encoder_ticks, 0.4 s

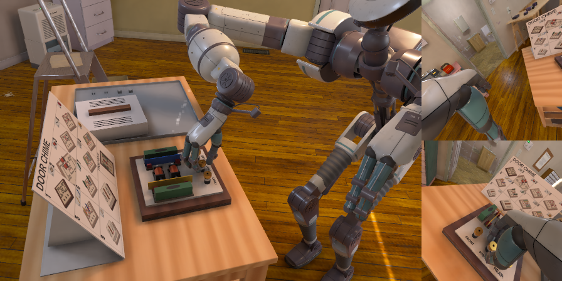R joints 136 57 -107 132 53 -78 86, 644 -180 63, -2 -2 -100, 100 -10 -2, 26, tips 21 35 153, 34 81 154, 9 82 154. L joints 129 70 -65 129 76 -94 60, 617 291 292, 0 0 -100, -100 -9 0, 119, tips 22 14 152, 30 -130 154, 6 -130 154. Torso joints 309. Base. Camera 1180 470 732, -54 -62 -57, -78 63 5
3593,2697,835,3552,2650,1166,3032,26,21,35,153,34,81,154,9,82,154,3516,2847,1306,3517,2915,977,2736,119,22,14,152,30,-130,154,6,-130,154,309,0,0,2048

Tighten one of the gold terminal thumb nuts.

3595,2781,818,3501,2804,1466,2507,26,21,35,153,34,82,154,9,82,154,3510,2849,1299,3518,2909,983,2737,119,22,14,152,30,-130,154,6,-130,154,317,0,0,2048
